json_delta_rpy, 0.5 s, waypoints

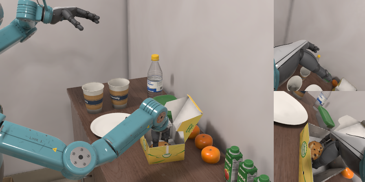R 685 -140 20, 1 1 -100, 70 71 2, 56, tips 15 -2 124, 15 93 126, 6 45 65. L 522 177 392, 70 -61 -36, -67 -74 -3, 96, tips 15 12 123, 21 -106 124, 4 -106 125. Camera 230 -1253 799, 28 86 -43, 95 -32 -1

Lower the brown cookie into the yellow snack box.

{"right": {"position": {"x": 0.2, "y": 0.2, "z": -4.8}, "grip": 0.43, "thumb": {"thumb_x": -0.1, "thumb_y": 5.9, "thumb_z": 0.5}, "index": {"index_x": 0.2, "index_y": -6.4, "index_z": 0.8}, "middle": {"middle_x": 0.0, "middle_y": 0.1, "middle_z": 0.0}}, "left": {"position": {"x": 0.0, "y": 0.1, "z": 0.0}}}
